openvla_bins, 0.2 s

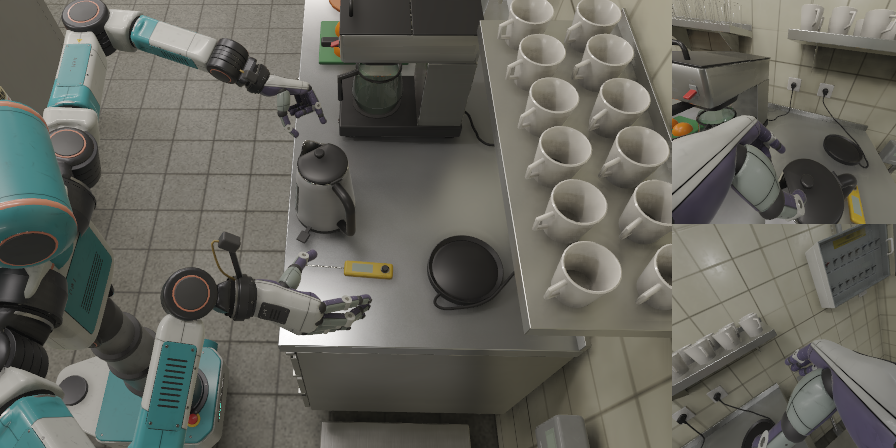R 2 83 822, 63 -33 71, 72 58 -37, 93, tips 15 -10 122, 21 103 119, 4 105 123, -13 105 119, -28 101 98. L -61 -223 1222, 38 87 31, -85 47 -26, 33, tips 15 -11 122, 15 -83 123, 7 -36 87, -9 -31 79, -18 -32 70. Camera 1215, -2 -50 -86

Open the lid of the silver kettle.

128 128 128 128 128 128 255 128 128 128 128 128 128 128 128 128 128 128 128 128 128 128 135 146 137 127 130 129 62 128 123 128 128 129 128 128 128 128 128 128 128 128 128 128
